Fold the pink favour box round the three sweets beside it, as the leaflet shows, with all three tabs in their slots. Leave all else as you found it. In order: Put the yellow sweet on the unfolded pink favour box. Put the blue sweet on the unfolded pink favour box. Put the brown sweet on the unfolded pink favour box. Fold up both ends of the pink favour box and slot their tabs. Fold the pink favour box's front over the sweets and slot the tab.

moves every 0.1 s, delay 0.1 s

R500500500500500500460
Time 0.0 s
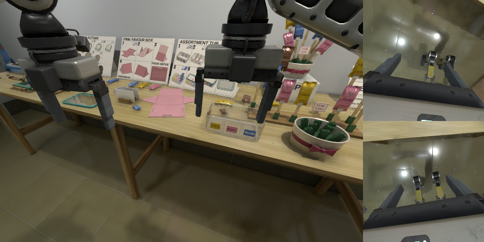C533 R525542315500600500598500479110e583516284 L449546315500600500598500480110e395491268

R504501500500501500460
R510502500500502500460e511493493
R522504500500503500464e522487485
R535504501500505500500e530484478
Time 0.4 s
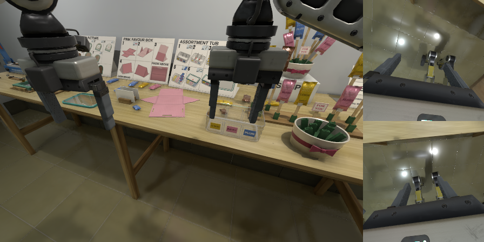C533 R530543315500600500597500477041e588513281 L450546315500600500598500480110e395491268

R545506501500507500500e534484472
R550507501500508500500e534484468
R552508500500509500500e532492469
R552508500500509500500e530503474
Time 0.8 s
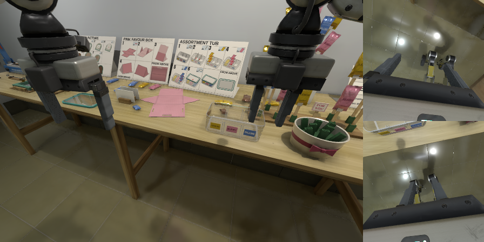C533 R550546315500600500594500465041e603508268 L449546315500600500598500480110e395491268

R552508501500508500500e527510477
R552508501500508500500e524511478
R552508500500509500500
R552508501500509499500
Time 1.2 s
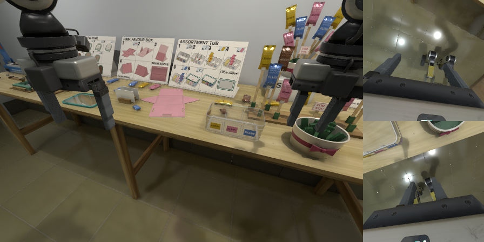C533 R570549315499600500590501455041e611511261 L449546315500600500598500480110e395491268

R552508501500508499500
R552508501500508500500
R552508500500509500500
R552509501500509499500
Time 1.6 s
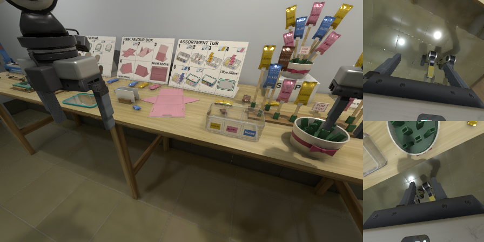C533 R595553316499600500582501443041e620517251 L449546315500600500598500480110e395491268

R552508501500508499500e507504488
R552508501500508500500
R552507501500509500500
R551509500500509499500
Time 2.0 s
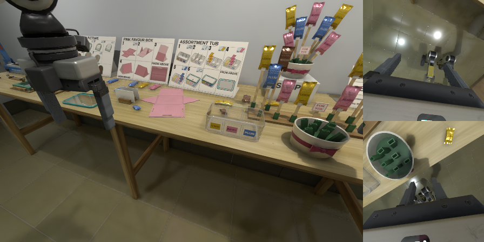C533 R618556316499600500574501433041e623520247 L449546315500600500598500480110e395491268

R550511500500508499500
R549516501500508499500
R542524502500508499500
R533531501500507499500
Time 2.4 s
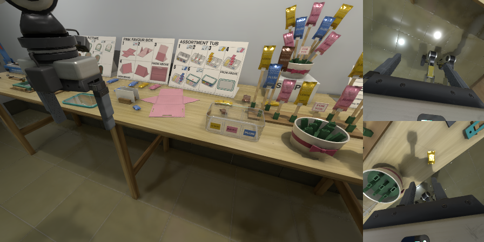C533 R637562316500600500566500425041e623522247 L449546315500600500598500480110e395491268

R523532501500505500500
R514529501501504500500
R507522501
R503514500500501499500
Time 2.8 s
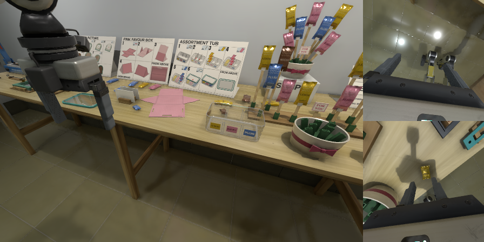C533 R646576316500600500560500420041e623528248 L449546315500600500598500480110e395491268

R501507500
hold
hold
R500501500
R503504500
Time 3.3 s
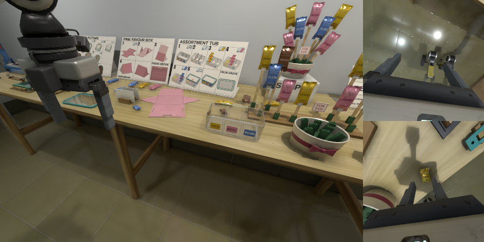C533 R646578316500600500560500420041e623528248 L449546315500600500598500480110e395491268

R506509499500501500500
R505517499
R503521499
R501517500
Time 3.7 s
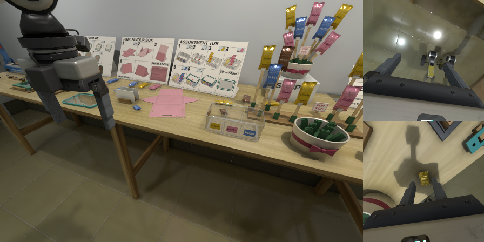C533 R648583316500600500559500420041e624531248 L449546315500600500598500480110e395491268

R500511500
R500506500
hold
hold
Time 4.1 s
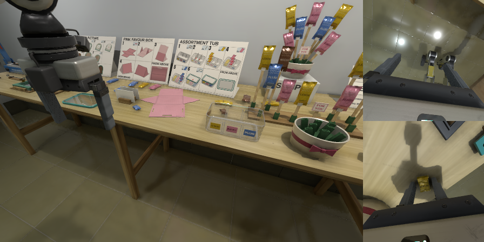C533 R648587316500600500560500420041e624532248 L449546315500600500598500480110e395491268

R500500500500500500480
hold
hold
hold
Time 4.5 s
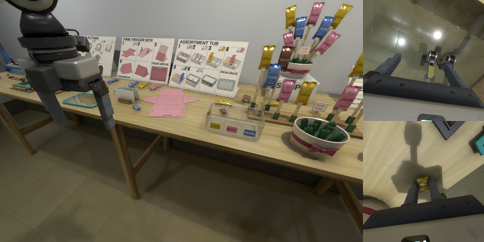C533 R648587316500600500560500420026e624532248 L449546315500600500598500480110e395491268

R500497500
R500491500
R500484500
R500479500e498489499
R500481500
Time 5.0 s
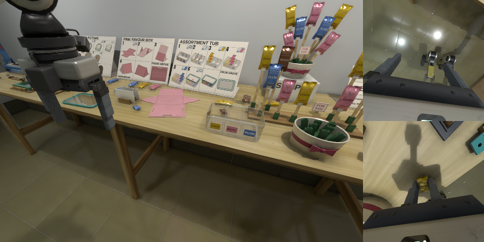C533 R648584316500600500560500420026e624531248 L449546315500600500598500480110e395491268

R500490500
hold
hold
hold
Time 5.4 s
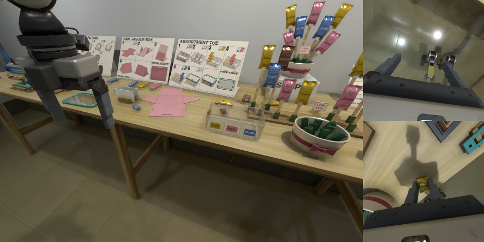C533 R648578316500600500560500420026e623527248 L449545315500600500598500480110e395490268

R500493500
R499484500500499500500
R495472500500496500500
R490466499500494500500
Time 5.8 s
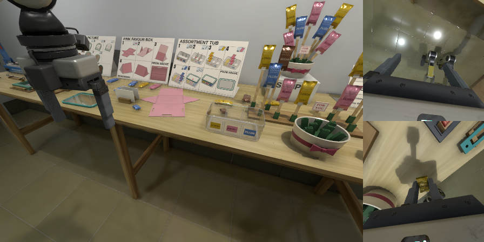C533 R647571316500600500562500421026e623525249 L449545315500600500598500480110e395490268

R480469498500493500500
R470477497500491500500
R459486497500490501500
R450494496500489501500
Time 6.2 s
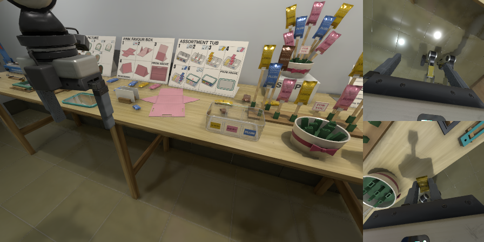C533 R635561315500600501571500430026e624522245 L449545315500600500598500480110e395490268

R446499495499488500500
R444500495499488501500
R444500496500488501500e499496501
R444500496500488501500e498495503
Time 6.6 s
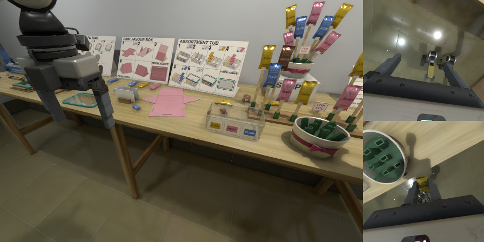C533 R611561313501600500583500444026e624522244 L449545315500600500598500480110e395490268

R443500495500488501500e496496509
R443501495499488501500e494495512
R444501496500488501500
R444500496500488500500
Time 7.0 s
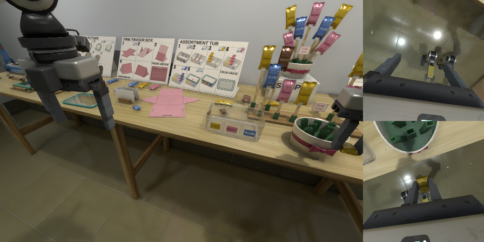C533 R590561311500600500590500457026e622520247 L449546315500600500598500480110e395490268

R445500496500488500500
R444500496500488501500
R445500496500488501500e480490526
R445500495499488501500e477489527
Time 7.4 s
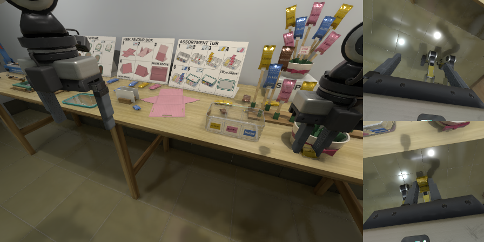C533 R566561309500600500597500474026e617518257 L449546315500600500598500480110e395490268

R447501495500489500500e475491527
R450504496500490500500e474494526
R459507497500492501500
R469509498500494501500
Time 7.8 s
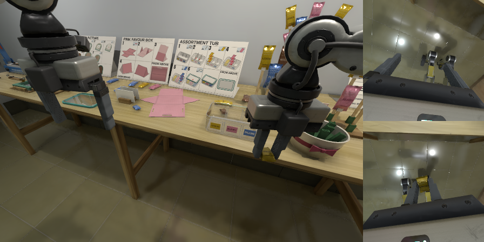C533 R542562307500600500600500491026e604513270 L449546315500600500598500480110e395490268

R481509499
R490507499
R496504499
R499502500
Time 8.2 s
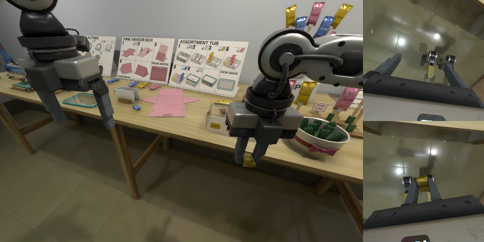C533 R536565307500600500600500494026e600514273 L449546315500600500598500480110e395490268

hold
hold
R500499500
R500494500e500493500 L500495500e500495500
R500486500e500485500 L500487500e500486500
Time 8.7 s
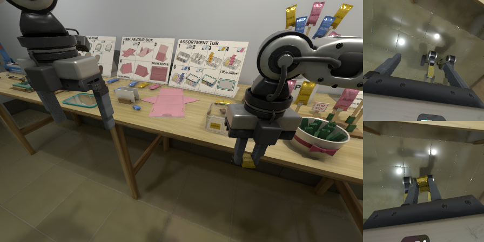C533 R536566307500600500600500494026e600514274 L449546315500600500598500480110e395490268

R500479500e500479500 L500479500e500479500
R500476500e500477500 L500475500e500477500
R500475500e500477500 L500475500e501477499
R500478500e500479500 L500478500e500479500
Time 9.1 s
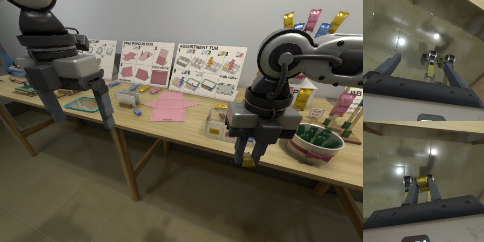C533 R536565307500600500600500494026e600514273 L449545315500600500598500480110e395490268

R500485500e501482500 L500485500e499481501
R500493500 L500493500
L500499500
hold
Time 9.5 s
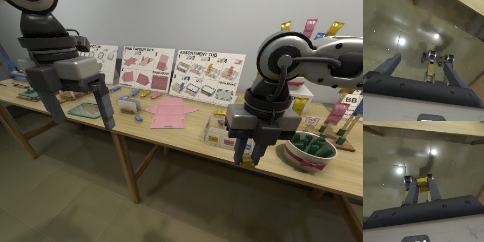C533 R536566307500600500600500494026e600514274 L449546315500600500598500480110e395491269

R500499500
hold
hold
B500500507
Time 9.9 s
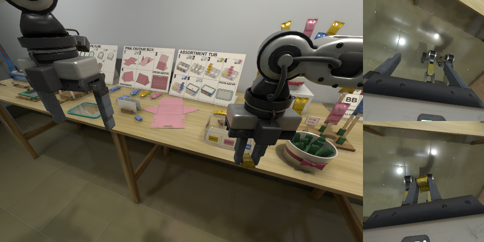C533 R536566307500600500600500494026e600514274 L449546315500600500598500480110e395491268

B500500518
B500500531
R499500500500499500500 L499500500 B500500543
B500500554
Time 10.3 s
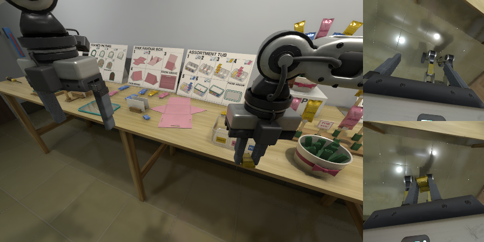C533 R536566307500600500600500494026e601514272 L449546315500600500598500480110e395490270

L499500499 B500500562
B500500569
B500500574
R499500501 B500500576
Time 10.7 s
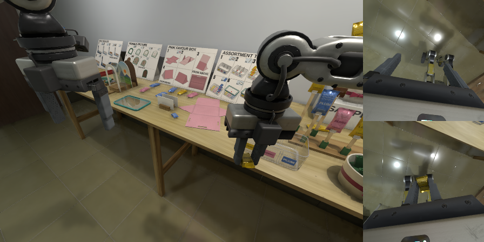C533 R536566307500600500600500495026e600514274 L449546315500600500598500480110e394491268

B500500575
R500500500 B500500573
L500500500 B500500569
B500500562
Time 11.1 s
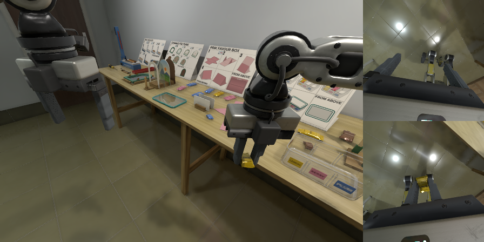C533 R536566307500600500600500495026e600514274 L449546315500600500598500480110e394491268

B500500553
B500500543
B500500532
R501500500 B500500519
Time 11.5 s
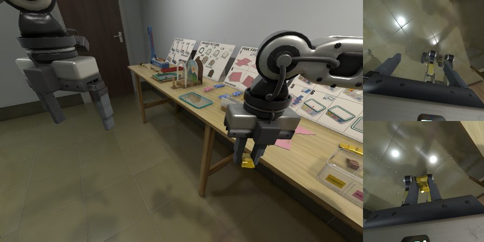C533 R536566307500600500600500495026e600514274 L449546315500600500598500480110e394491268

L501500501
R501500499 B506500500
B515500499
B525500500
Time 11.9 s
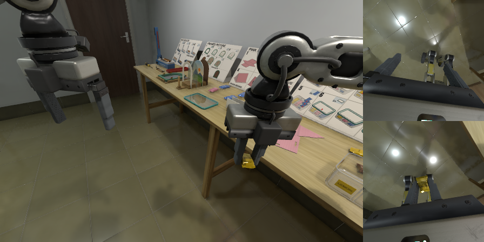C533 R536566307500600500600500495026e600514274 L449546315500600500598500480110e395491269

B534500501
B542500501
B549500500
B555500500
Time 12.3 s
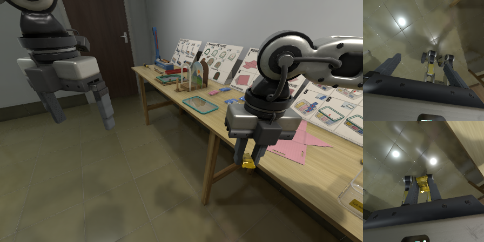C533 R536566307500600500600500495026e600514271 L449546315500600500598500480110e394491266

B560500500
B564500501
B567500501
B569500500
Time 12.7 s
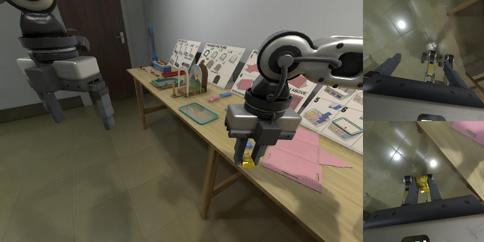C533 R536566307500600500600500495026e600514274 L449546315500600500598500480110e395491268

B569500500
B568500500
B566500500
B563500500
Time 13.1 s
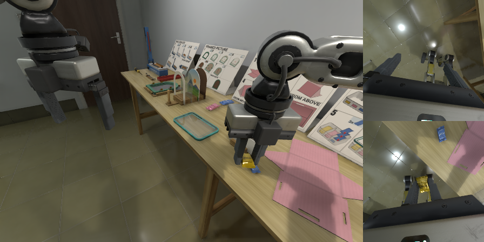C533 R536566307500600500600500495026e600514270 L449546315500600500598500480110e394491265

B558500501
B552500501
B545500500
B538500500
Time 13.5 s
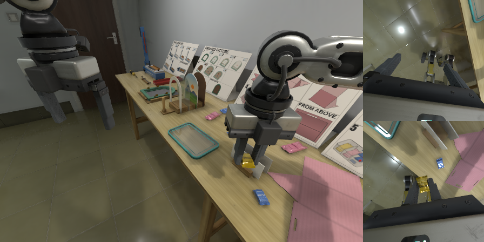C533 R536566307500600500600500495026e600514273 L449546315500600500598500480110e394491268

B530500500
B521500500
B511500500
B503500498
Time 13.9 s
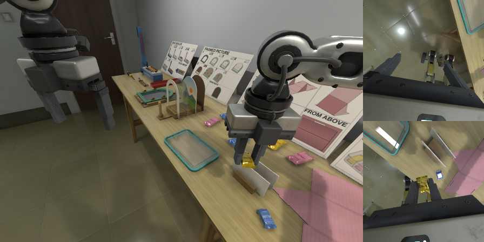C533 R536566307500600500600500495026e600514273 L449546315500600500598500480110e394490268

L500499499 B500500489
B500500476
R501500501500501500500 B500500462
R502500500 L501500500 B500500450
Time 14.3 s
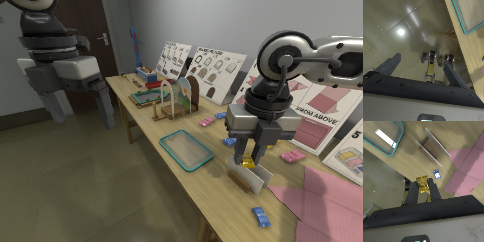C533 R536566307500600500600500494026e600514273 L449546315500600500598500480110e395490268

L501500500 B500500441
B501500434
B501500428
L501500500 B500500425
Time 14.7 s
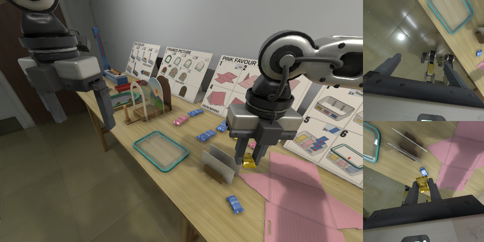C533 R537566307500600500600500494026e601514273 L450546315500600500598500480110e395490269

B500500425
B500500428
B500500433
B500500440
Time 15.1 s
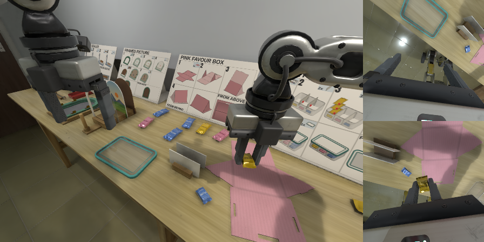C533 R537566307500600500600500494026e601514273 L450546315500600500598500480110e395490269

B500500449
L499500500 B500500461
B500500474
R499500500 B500500487
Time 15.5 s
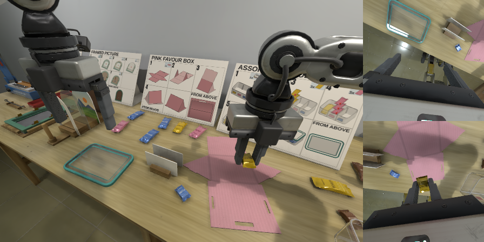C533 R537566307500600500600500494026e600514274 L450546315500600500598500480110e394490268

L499500500
R499500501
hold
R500500500
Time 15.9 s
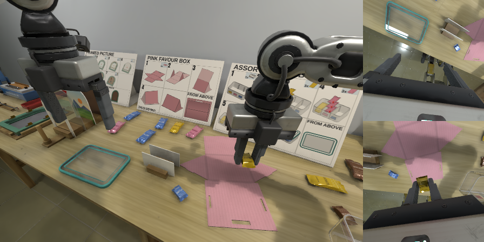C533 R536566307500600500600500494026e600514274 L450546315500600500598500480110e395490268

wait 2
R500507500
R501516499
R502531498
R502542498
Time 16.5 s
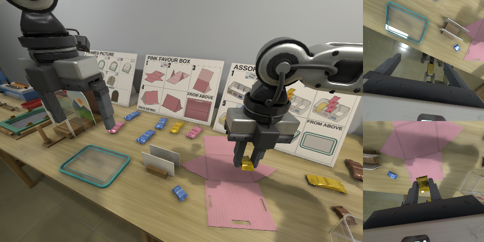C533 R537570307500600500600500494026e601518274 L450546315500600500598500480110e395490268

R502550498
R502550498
R501544498e501519503
R501536499e498513503
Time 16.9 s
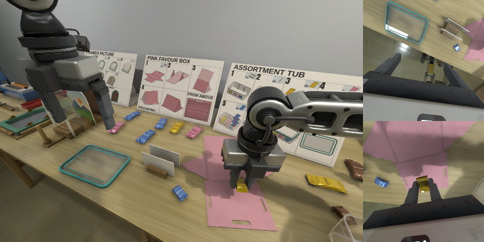C533 R537591306500600500600500494026e602528276 L450546315500600500598500480110e395490268

R500524500e499510502
R500514500500500500515
R500506500500500500508
hold
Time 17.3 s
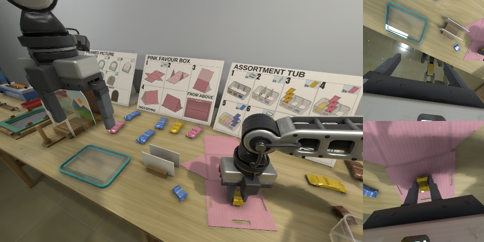C533 R538601305500600500600500494041e602531276 L450545315500600500598500480110e395490268

hold
R500499500
R500493500
R501486500
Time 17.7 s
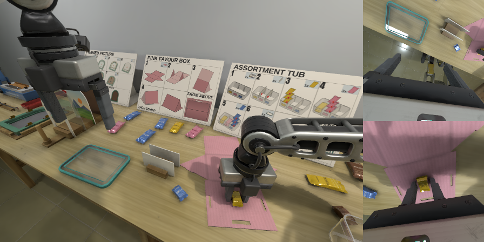C533 R538600305500600500600500494034e602530276 L450546315500600500598500480110e395490268

R505480500
R511479499500499500508
R522485498
R534492497500499500500
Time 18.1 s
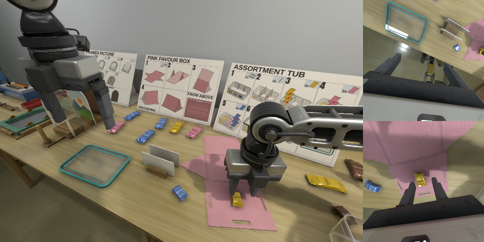C533 R541592305500600500600500495042e604527274 L450546315500600500598500480110e395490268

R545498496500498500500
R551500495
R554500495499498500500e527503462
R554500495499498500500e523502462
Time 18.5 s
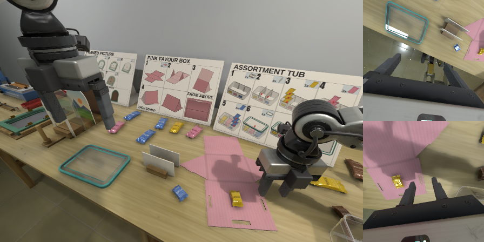C533 R564591303499600500600501497042e619528257 L450546315500600500598500480110e395490268

R553501494500498499500e520503462
R553502492e517505462
R551503490500499500500e515506461
R547503488500499500500e511506465
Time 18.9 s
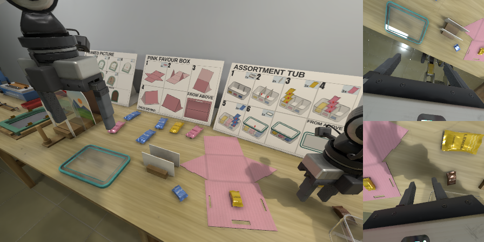C533 R587592300499600500600501500042e627530240 L450546315500600500598500480110e395490268

R538503488
R530503490
R520502494
R512501496
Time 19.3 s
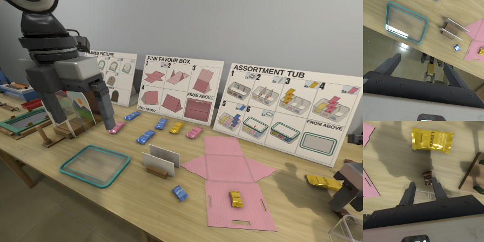C533 R600594296499600500600501500042e629533230 L450546315500600500598500480110e395490269

R505500498
hold
R500500501
hold
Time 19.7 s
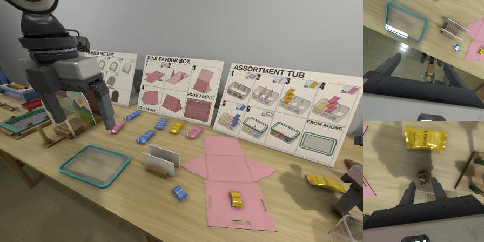C533 R601594295500600500600500500042e629533228 L450546315500600500598500480110e395490269

R500500500
L499500500500499500500
L497500501500497499500
L493499502501495498500
L489499502501493497500
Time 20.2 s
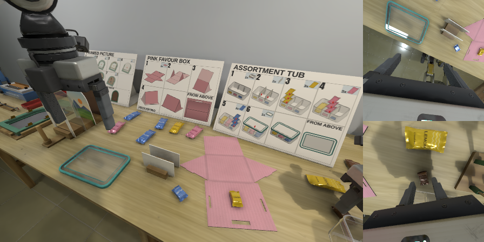C533 R601594295500600500600500500042e629533229 L449546315501600500598499482110e394491268

L487500502501490496500
L485501503501487495500e487511487
L482502503502485494500e486513485
L481503502501484493500e483518485
